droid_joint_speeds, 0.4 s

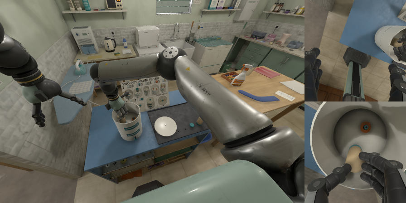R joints 102 -7 -111 68 -74 19 -55, 563 70 1099, 1 -1 -100, -78 -63 0, 18, tips 0 -16 144, 23 16 145, 0 19 146, -23 16 145. L joints 145 40 -131 111 -75 36 -99, 485 261 1291, 0 1 -100, 35 -94 -1, 126, tips 0 76 145, 23 -74 147, 0 -74 147, -23 -74 147. Torso joints 892. Base. Head -16 46. Camera 132 -20 1620, 67 -19 -72, -27 -96 0

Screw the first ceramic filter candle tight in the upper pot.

[-0.17, 0.03, 0.29, -0.11, -0.25, -0.24, 1.52, 0.89, 0.000, 0.000, 0.000, 0.000, 0.003, 0.002, 0.000, 0.003, 0.001, 0.000, 0.003, 0.002, 0.00, 0.00, 0.00, 0.00, 0.00, 0.00, 0.00, 0.00, 0.000, 0.000, 0.000, 0.000, 0.000, 0.000, 0.000, 0.000, 0.000, 0.000, 0.000, 0.000, 0.000, 0.000, 0.000, 0.000, 0.00, 0.00]
